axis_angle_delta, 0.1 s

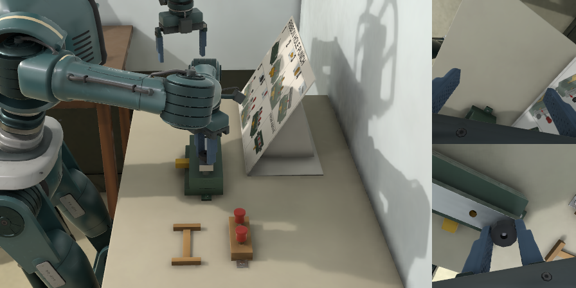R 379 -39 900, 0 0 -100, 61 -79 0, 30. L 323 338 992, -1 0 -100, 94 34 -1, 110. Base. Camera 356 -1261 1673, 3 85 -52, 100 -4 0

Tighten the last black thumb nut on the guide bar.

right position: 0.0 0.0 0.0; rotation: 0.00 0.00 -1.00 27.3; gripper: 2.4
base: 0.0 0.0 0.0
